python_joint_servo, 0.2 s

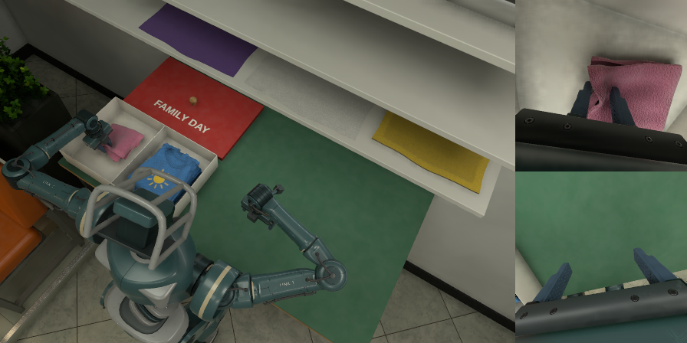R joints 105 53 -84 130 -77 95 -98, 343 -173 179, 9 3 -100, -8 -100 -3, 101. L joints 87 102 -96 102 88 -76 -89, 322 556 33, 9 1 -100, 100 1 9, 30. Torso joints 312. Base. Camera -132 -388 1420, 44 22 -87, 53 -85 5
right.servo_j([1.825, 0.926, -1.468, 2.265, -1.342, 1.660, -1.703])
right.gripper.move(0.101)
left.servo_j([1.511, 1.772, -1.672, 1.780, 1.539, -1.326, -1.545])
left.gripper.move(0.030)
torso.move(0.312)
base.move(0.000, 0.000, 0.000)

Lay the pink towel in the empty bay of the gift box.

right.servo_j([1.825, 0.925, -1.469, 2.264, -1.342, 1.660, -1.703])
left.servo_j([1.509, 1.761, -1.673, 1.769, 1.540, -1.323, -1.545])
left.gripper.move(0.022)
